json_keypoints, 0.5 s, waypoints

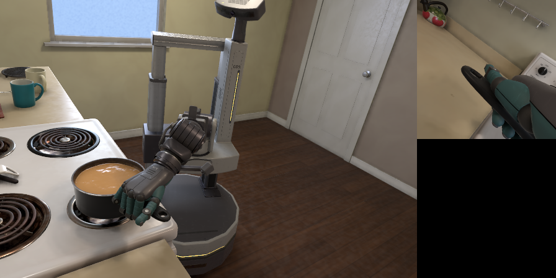R 849 -303 44, 30 -19 -93, 57 -75 34, 0, tips 60 102 73, 21 34 72, 5 31 72, -11 33 75, -28 46 80. Camera 1354 -336 510, -86 27 -43, 23 96 13
{"arm": {"points": [812.1, -280.6, 155.6, 842.9, -295.9, 40.2, 854.4, -310.8, 46.9], "thumb": [59.7, 102.0, 72.9], "index": [21.5, 34.5, 72.3], "middle": [5.2, 31.3, 72.1], "ring": [-10.6, 32.7, 74.9], "little": [-27.9, 46.2, 79.9]}}

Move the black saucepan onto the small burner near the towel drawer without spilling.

{"arm": {"points": [813.9, -281.6, 154.2, 846.7, -294.1, 39.0, 858.2, -309.0, 45.6], "thumb": [64.5, 95.5, 79.8], "index": [21.8, 35.1, 65.9], "middle": [5.2, 33.0, 64.6], "ring": [-10.9, 32.9, 66.1], "little": [-27.9, 45.1, 77.7]}}
